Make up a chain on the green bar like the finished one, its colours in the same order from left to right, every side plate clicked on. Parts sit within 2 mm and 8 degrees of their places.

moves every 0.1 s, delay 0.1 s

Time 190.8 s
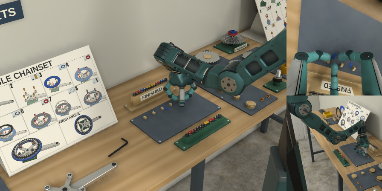C533 R535703547500600500414500450023t500480636i517510636m483510636e572648499

R500509500500502500500
R500506500
R500503500
hold
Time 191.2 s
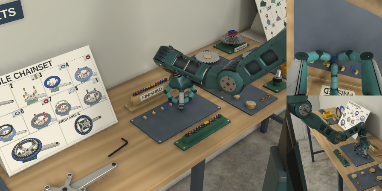C533 R535707547500600500412500452023t500480636i517510636m483510636e572647499

hold
Rt500505500i496498500m504498500
hold
Ri496498500
Rt500504500i496498500m504498500
Ri496498500m504498500
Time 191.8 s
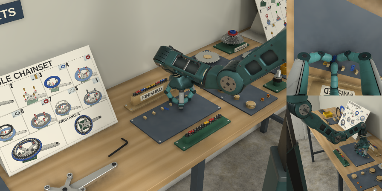C533 R535707547500600500413500452015t500485636i514508636m486508636e572647499

Rt500504500i496498500
Rt500500499i499499499m501500499
Ri498499498m502499498
R500502500
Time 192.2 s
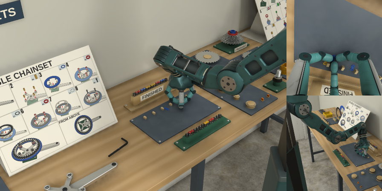C533 R535706547500600500413500452012t500486637i512507637m487507637e572647499

Rt500501499m501499499
hold
hold
R500499500
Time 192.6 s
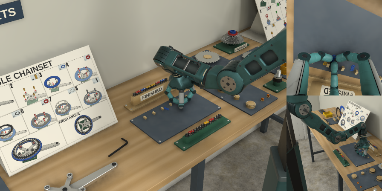C533 R535707547500600500413500452011t500486636i512507636m488507636e572647499

R500497500
R501493499500498501500
R503488497500496501500
R507487493500490500500
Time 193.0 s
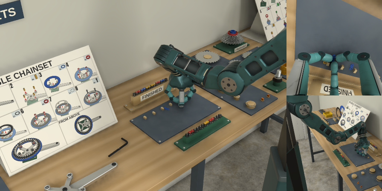C533 R535705546500600500413500450011t500486636i512507636m488507636e573648499

R511487488500482500500
R517488481500472500500
R522489475500463500500
R527490469500456500500
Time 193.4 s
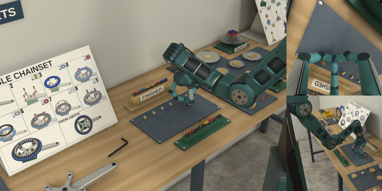C533 R542699539500600500440500420011t500486636i512507636m488507636e584658489

R530492466500451500500
R531495465500448500500
R531498466500449500500
R528500469500453500500
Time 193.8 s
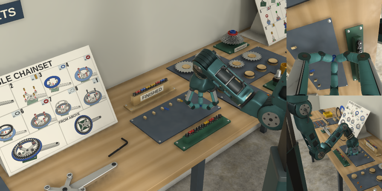C533 R555696524500600500510500400011t500486636i512507636m488507636e606666473

R524500473500459500500
R519501479500468500500
R514502485500477500500
R508502491500486500500i499499499m500499500
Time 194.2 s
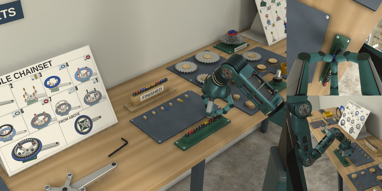C533 R563696515500600500553500415011t500486636i512507636m488507636e619667465

R504501496500494500500
hold
R500500500499500500500
hold
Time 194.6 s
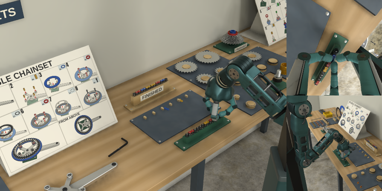C533 R565697514500600500561500420011t500486636i512507636m488507636e622666462

hold
hold
R500502500
R500503500500501500500i499498499
R500503499i499498499
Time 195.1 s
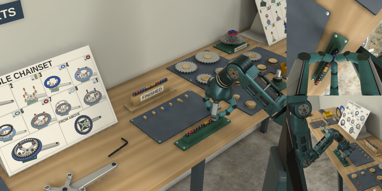C533 R565697514500600500561500420011t500486636i512507636m488507636e622666462

R500502499i500498499
R501502499i500498499
R502501500i500498499
R500501501i500498500
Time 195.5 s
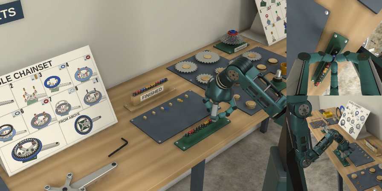C533 R565698513500600500560500420011t500486636i512507636m488507636e623666461

R499500502i499499500
R499500501
R499500499m501499499
hold
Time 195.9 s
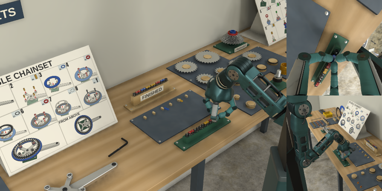C533 R565698514500600500560500420010t500487635i512507636m488507636e622666461

R500500500
hold
hold
hold
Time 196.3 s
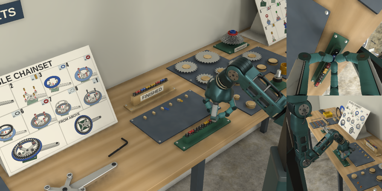C533 R565698514500600500560500420009t500487635i511506635m489506635e623666461

hold
Rt500497501i502501501m497501501
Rt500494501i505503501m495503501
Rt500494501i506504501m494503501
hold
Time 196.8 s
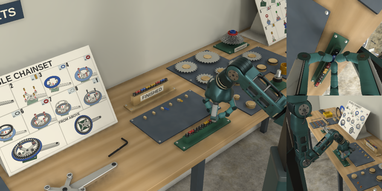C533 R565698514500600500560500420013t500484636i512507636m487507636e623666461

hold
hold
hold
R501499500
hold
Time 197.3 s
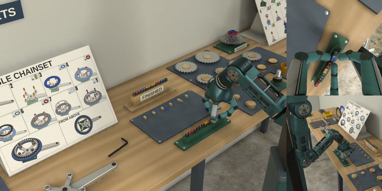C533 R565698514500600500560500420023t500481636i517510636m483510636e623666461

R499497501500501500500
R496495502500502500500
R488495505500505500500
R477497510500511499500
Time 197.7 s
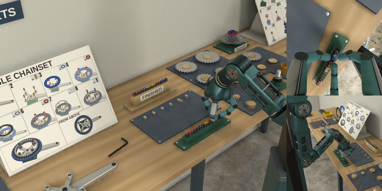C533 R564697514500600500558500419023t500481636i517510637m483510636e622666462

R465499517500517499500
R454501523500523500500
R446504526500526500500
R443506527501528500500
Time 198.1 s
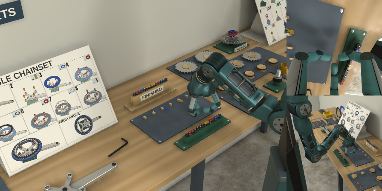C533 R544697523500600499528499404023t500481636i517510637m483510636e601665476

R447508525501526500500
R454509521501523501500
R466509516500517501500
R479507510500511501500
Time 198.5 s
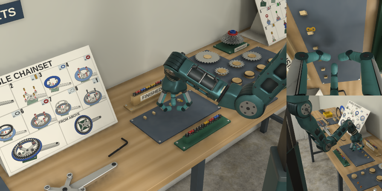C533 R524701532500600500495500400023t500481636i517510637m483510636e580657485

R490505505500506500500
R496503502
hold
hold
